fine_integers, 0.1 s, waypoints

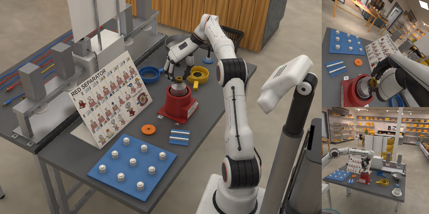R 473 -496 971, 3 0 -100, 78 63 3, 33, tips 21 39 176, 34 93 178, 9 94 178, -14 57 94, -30 55 85. Base. Camera -19 950 2086, 29 -71 -65, -93 -38 0
47280,-49618,97115,13431,28044,195,3339,2148,3898,17649,3412,9347,17817,873,9387,17751,-1373,5686,9396,-3041,5519,8462,0,0,0

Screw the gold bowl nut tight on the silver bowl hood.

47398,-49450,96971,11505,29063,389,3393,2145,3931,17644,3411,9350,17815,871,9479,17844,-1378,5646,9239,-2981,5548,8338,-6,-37,3
